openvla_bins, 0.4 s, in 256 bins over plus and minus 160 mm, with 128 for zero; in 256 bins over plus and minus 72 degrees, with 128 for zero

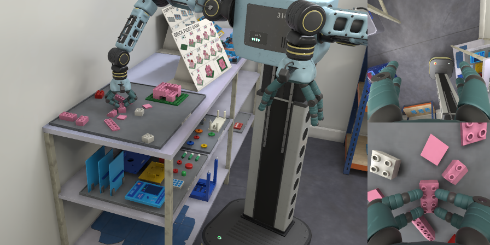R -264 -64 1676, -2 89 45, -97 10 -24, 17, tips 19 -17 109, 19 17 109, -19 17 109, -19 -17 109. L 257 -29 950, -2 89 45, -81 -28 51, 112, tips 19 66 131, 19 -66 131, -19 -66 131, -19 66 131. Base. Camera 728, 2 -89 -45

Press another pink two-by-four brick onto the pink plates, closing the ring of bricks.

128 128 128 128 129 128 0 128 133 124 128 120 121 128 118 121 128 135 121 128 128 128 128 128 128 255 128 128 128 128 128 128 128 128 128 128 128 128 128 128 128
